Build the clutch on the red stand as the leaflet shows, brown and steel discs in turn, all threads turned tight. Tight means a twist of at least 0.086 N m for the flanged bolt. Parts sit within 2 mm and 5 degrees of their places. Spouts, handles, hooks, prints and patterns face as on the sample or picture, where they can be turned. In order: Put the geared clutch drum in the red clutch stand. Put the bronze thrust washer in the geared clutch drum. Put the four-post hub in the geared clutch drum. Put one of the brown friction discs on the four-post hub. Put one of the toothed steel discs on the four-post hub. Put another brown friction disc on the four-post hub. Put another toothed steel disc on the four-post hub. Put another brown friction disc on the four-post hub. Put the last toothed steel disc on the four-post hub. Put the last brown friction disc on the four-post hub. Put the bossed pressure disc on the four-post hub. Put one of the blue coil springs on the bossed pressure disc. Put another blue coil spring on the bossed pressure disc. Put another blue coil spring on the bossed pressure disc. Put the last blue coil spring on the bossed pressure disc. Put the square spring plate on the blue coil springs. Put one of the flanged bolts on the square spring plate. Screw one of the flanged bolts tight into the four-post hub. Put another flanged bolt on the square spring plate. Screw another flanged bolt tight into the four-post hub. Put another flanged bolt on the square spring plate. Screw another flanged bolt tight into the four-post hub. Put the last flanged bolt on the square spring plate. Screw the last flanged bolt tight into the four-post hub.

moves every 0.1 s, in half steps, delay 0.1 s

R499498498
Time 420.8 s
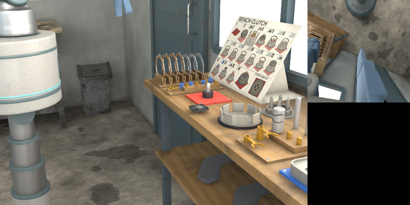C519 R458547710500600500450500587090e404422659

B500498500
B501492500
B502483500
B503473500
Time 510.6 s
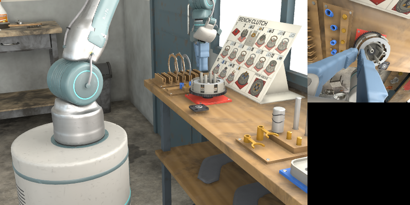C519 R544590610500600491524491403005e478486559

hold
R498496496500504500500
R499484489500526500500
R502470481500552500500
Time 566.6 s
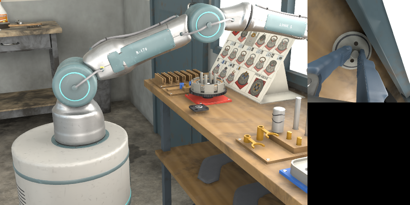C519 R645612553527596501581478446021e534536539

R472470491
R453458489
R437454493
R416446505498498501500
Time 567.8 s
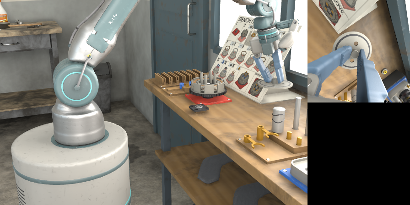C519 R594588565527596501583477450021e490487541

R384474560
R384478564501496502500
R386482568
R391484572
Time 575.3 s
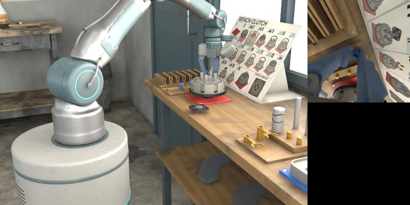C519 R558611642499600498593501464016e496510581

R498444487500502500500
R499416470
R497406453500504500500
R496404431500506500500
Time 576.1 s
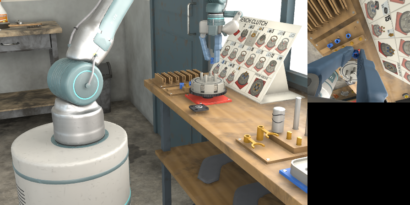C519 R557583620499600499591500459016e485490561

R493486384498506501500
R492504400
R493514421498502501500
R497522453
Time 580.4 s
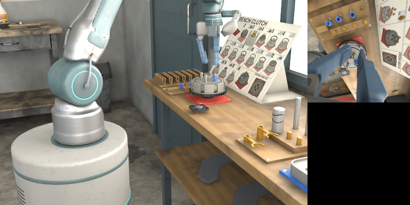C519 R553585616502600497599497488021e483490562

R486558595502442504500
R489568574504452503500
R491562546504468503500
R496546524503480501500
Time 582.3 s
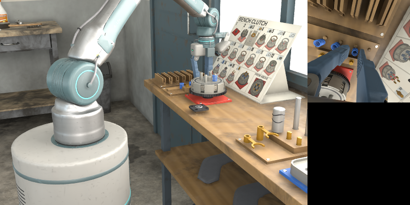C519 R550609637500600499595500531026e490502577

R496504497
hold
hold
R499498498500500500474
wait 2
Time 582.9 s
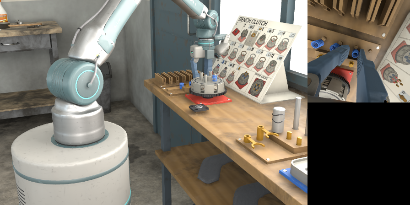C519 R550611637500600499595500531026e490502577

hold
hold
hold
hold
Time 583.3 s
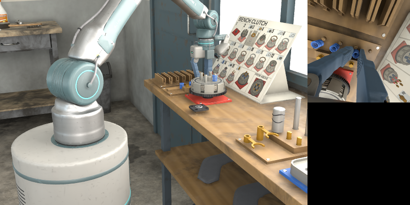C519 R550611637500600499595500531016e490502577

hold
R499472494500494500500
R498448487500488500500
R500422473500472500500
R502414453500454500500
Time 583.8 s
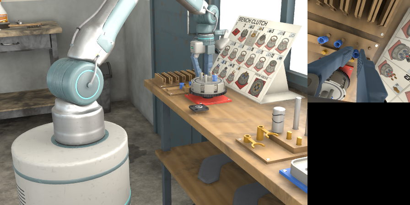C519 R550602635500600499591500540016e488498574

R504412429500438500500
R504422412500430500500
R503442405500432500500
R503460405500442500500
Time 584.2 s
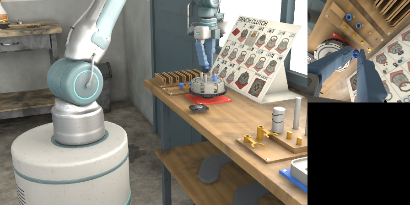C519 R551586619501600501564499577016e482488561

R502478421497458499500
R501488442497474499500
R501502469498488501500
R499508485500496500500
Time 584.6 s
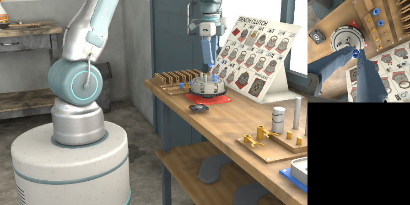C519 R551584606501600500545499589016e479484553

R498508496
R497502499
hold
hold
hold
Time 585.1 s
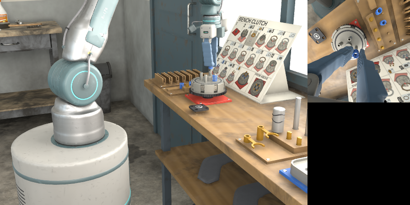C519 R551585606502600500545499589016e479484553

hold
R497498499
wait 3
R497504499499500503500
R497512499
R497518499499500503500
R497516499
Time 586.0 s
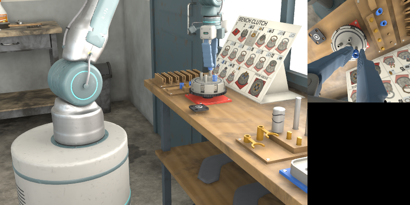C519 R551587606500600500545500589016e480485554

R499520498
R499524498
R499522498
R497514499
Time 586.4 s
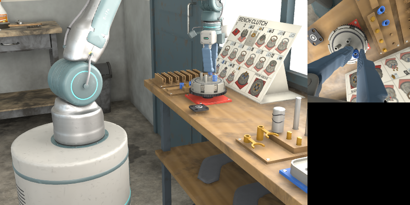C519 R551592606500600500545501589016e482486556

R499506498
hold
hold
R497498499
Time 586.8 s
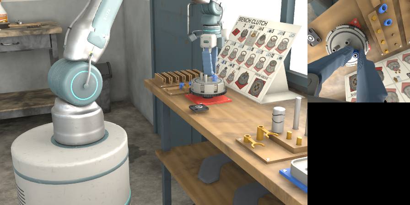C519 R551594606500600500545500589016e482487556

R497498499500500500510
R497498499500500500505
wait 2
R499496498
R500484500
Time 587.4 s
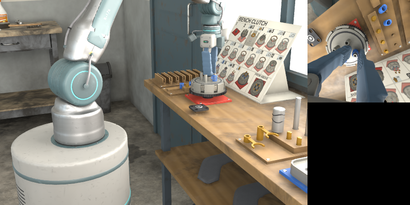C519 R550594606500600500545500589021e482487556

R501470502500498500500
R495460504500492500500
R491458509500480500500
R480466523500456500500
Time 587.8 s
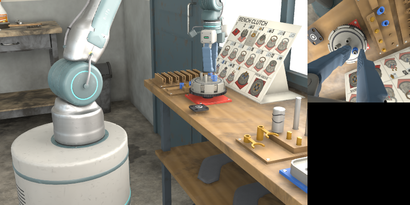C519 R550588607500600500542501591021e480485555

R473474535500430500500
R466486541500414500500
R467494538500408500500
R468502535501408502500
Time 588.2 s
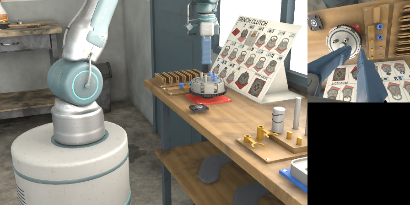C519 R545584614500600499492501600021e477485557

R472506534501408502500
R474510533501406502500
R474514530501406502500
R475520527503406501500
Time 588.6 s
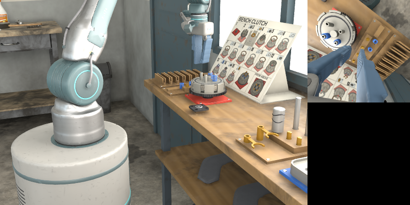C519 R539586621500600500432500573021e476486561

R477524526503406501500
R478526524503406501500
R480532523503406501500
R481540520503408501500
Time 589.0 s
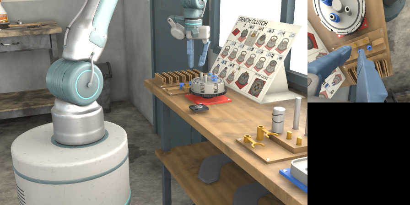C519 R535591627499600501401499515021e476487564

R484546517503412501500
R488542512502428499500
R492534506502448499500
R495518503500474500500
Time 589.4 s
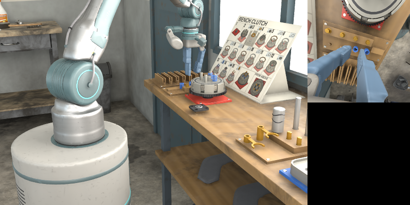C519 R532601631498600501409499459021e478490568

R497504499500492500500
R499496498
hold
hold
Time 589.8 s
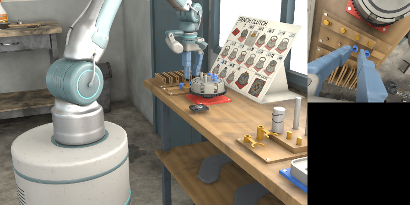C519 R532602631498600501412499453021e478490569

hold
hold
R501496497
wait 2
R498498496
hold
R498506496502500499505
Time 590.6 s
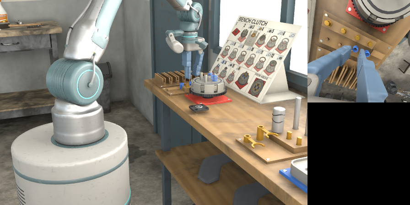C519 R532602631498600501412499453021e478490569

R499518498
R499528498503498501500
R499532498
R499526498
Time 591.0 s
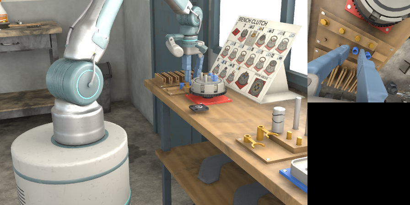C519 R532608631498600502412499452026e480492570

R502516499
R502508499
hold
hold
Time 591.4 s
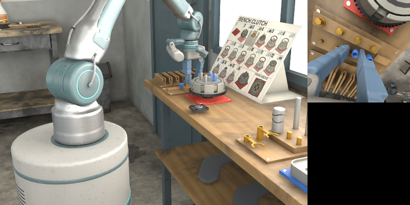C519 R532611631498600502412499452026e481493571

hold
R499498498500500500474
hold
hold
hold
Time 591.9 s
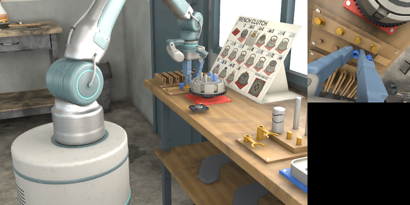C519 R532611631498600502412499452017e481493571

hold
hold
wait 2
R499472494500506500500
R501446488500516500500
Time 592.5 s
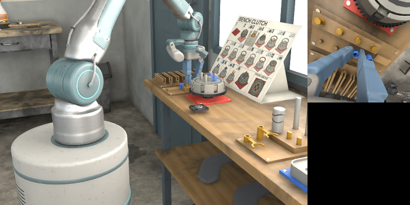C519 R532609631498600502412499453016e480492570

R505422473500536500500
R510414455500556500500
R515414435500576500500
R520426422498584501500
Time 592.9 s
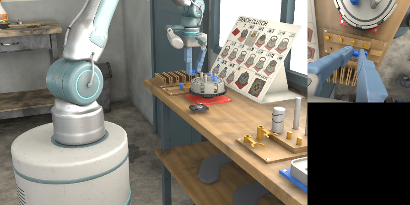C519 R534593623499600503401499489016e475485561

R522444412498582501500
R520460413498572501500
R516474426497552499500
R511488444497532499500
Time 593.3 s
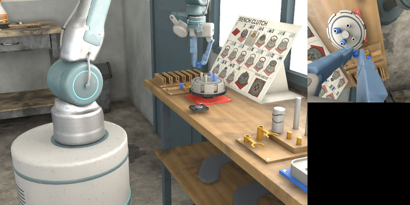C519 R538584606500600503408499538016e471480550

R506502466498516501500
R503510483500506500500
hold
R499502498
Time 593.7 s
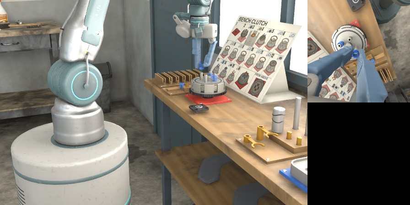C519 R539585602500600502411499545016e471480548

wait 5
R497498499
hold
hold
hold
R497504499502500504500
R497512499503500505500
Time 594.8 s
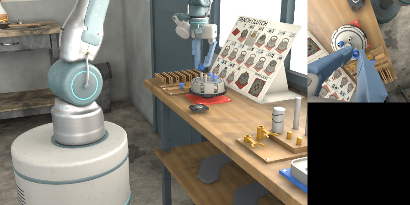C519 R539586602500600502411499545016e471480549

R499516498
R499518498
R499520498
R499524498
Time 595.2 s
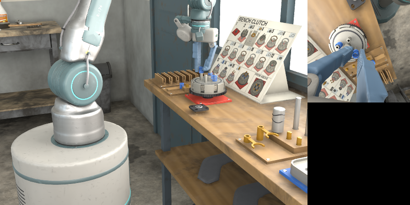C519 R539590602497600503411496545016e473481550

R499522498
R497516499
R497508499
hold
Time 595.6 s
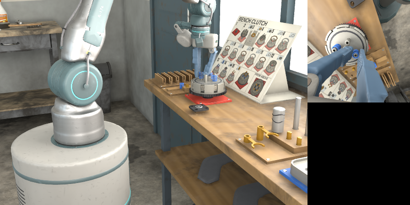C519 R539594602498600503411496545016e474482551

hold
R499500498501500502510
R499500498501500502505
hold
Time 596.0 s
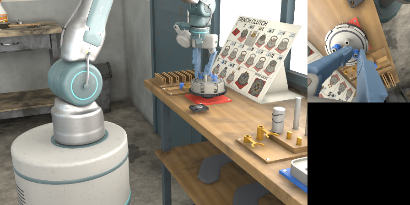C519 R539594602498600504411496545020e474482551

hold
R497496499
R496484500
R496468502500502500500
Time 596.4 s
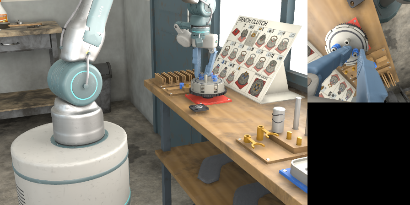C519 R539593602497600503411496545022e474481550

R494456505500506500500
R487458519500522500500
R481466538500544500500
R473478555500566500500
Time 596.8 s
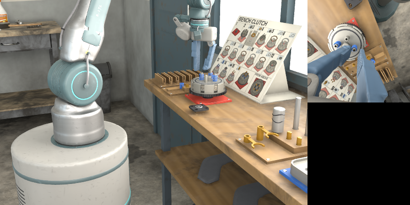C519 R537586605498600503416496554022e471480550

R470490563499580498500
R468504562497588499500
R470512559500592500500
R474524552500592500500
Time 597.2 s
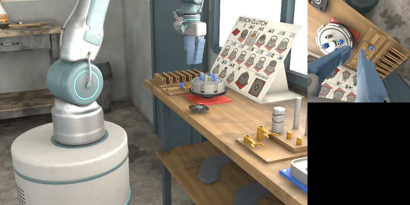C519 R532585618500600502459498591022e470482556

R476532547500592500500
R479544543500590500500
R480556536500586500500
R484556527500570500500
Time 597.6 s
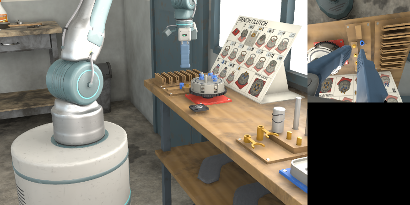C519 R527593628501600500523499597022e472486564

R490546516500550500500
R495528507502530499500
R497512499
R499500498
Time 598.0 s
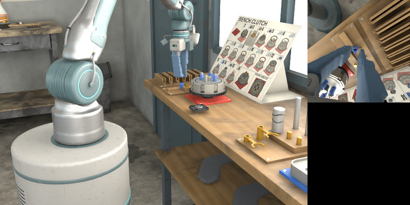C519 R525602631501600499552500585022e474488568

hold
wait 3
R500496496
hold
hold
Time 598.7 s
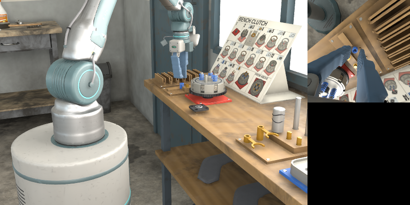C519 R525602631501600500552499585022e474488568

hold
R496512500500500500505
R495524503
R495532503500502500500
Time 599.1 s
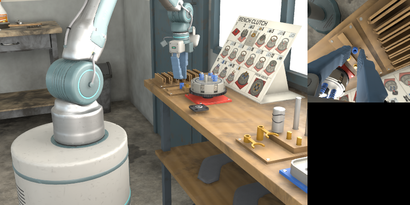C519 R525605632501600500552500585022e474489569

R497528499
R497522495
R497512495
R497504495
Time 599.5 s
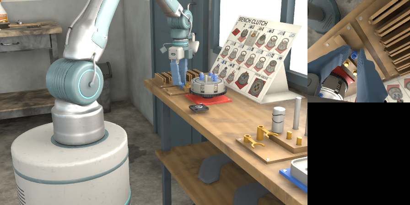C519 R525610632501600500553500585027e475490571

R498500496
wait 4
R499498498500500500474
hold
hold
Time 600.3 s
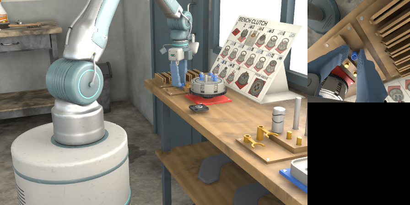C519 R524610631501600500553500585027e475490571

hold
hold
hold
hold
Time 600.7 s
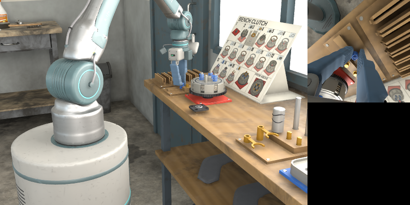C519 R524610632501600500553500585016e475490571

hold
R500474496500494500500
R502448490500486500500
R508420476500468500500
R515408462500450500500
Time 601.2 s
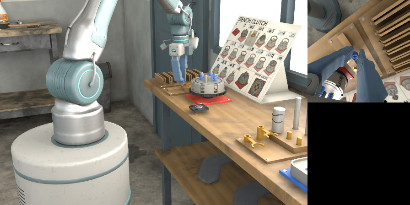C519 R525601630501600500543500590016e473487566

R523406447500430500500
R529414431498418501500
R535432417498412501500
R540448408500412500500
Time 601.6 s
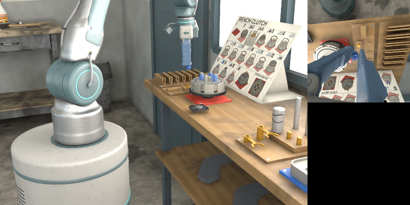C519 R531584617501600501489499599016e469481554

R541470401500416500500
R542486402499424498500
R535504417497442499500
R527514436497460499500
